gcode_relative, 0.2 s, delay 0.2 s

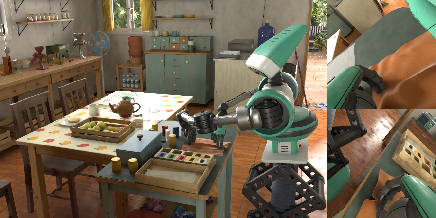R 333 -189 814, 1 0 -100, -5 100 0, 3, tips 17 47 118, 23 68 124, 6 62 122, -10 40 61, -21 40 55. L 509 -188 816, -1 -1 -100, -3 100 -1, 36, tips 15 -22 125, 23 -73 125, 6 -73 126, -10 -40 66, -22 -39 60. Base. Camera -79 1595 1594, 38 -88 -29, -92 -39 -2

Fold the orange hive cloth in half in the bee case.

T1 G91 G1 X0.0 Y0.0 Z0.0 A0.0 B0.0 C0.0 S0.0
T1 M100 (thumb) -0.1 2.6 -0.9
T1 M100 (index) -0.1 -1.2 -0.5
T1 M100 (middle) 0.0 -2.5 -0.3
T1 M100 (ring) 0.0 0.5 -1.5
T1 M100 (little) -0.3 0.8 -1.2
T2 G91 G1 X0.0 Y0.0 Z0.0 A0.0 B0.0 C0.0 S0.3
T2 M100 (thumb) 1.2 -14.0 -4.6
T2 M100 (index) -1.0 7.3 -1.6
T2 M100 (middle) 0.0 6.9 -2.4
T2 M100 (ring) 0.0 0.0 -1.5
T2 M100 (little) 0.5 0.0 -1.0
